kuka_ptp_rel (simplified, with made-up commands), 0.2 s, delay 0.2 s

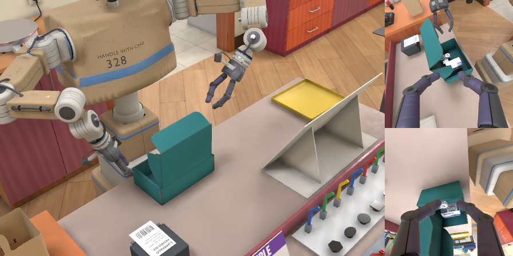R joints 91 52 -88 103 -70 14 -21, 401 -235 918, 3 43 -90, -97 24 8, 30, tips 0 -24 146, 0 23 146. L joints 103 31 -92 82 -57 37 138, 450 75 1046, -8 -71 -70, -95 26 -15, 35, tips 0 26 146, 0 -26 147. Torso joints 482. Base. Camera 1380 -700 1846, -64 48 -60, 62 78 -5

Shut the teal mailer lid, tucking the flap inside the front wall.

R: PTP_REL {A1 0.96, A2 -2.07, A3 -1.46, A4 -3.84, A5 -0.53, A6 2.24, A7 -9.97}
R: GRIP(30.1)
L: PTP_REL {A1 -0.87, A2 -3.86, A3 1.64, A4 -3.31, A5 0.04, A6 -1.70, A7 5.02}
L: GRIP(35.1)
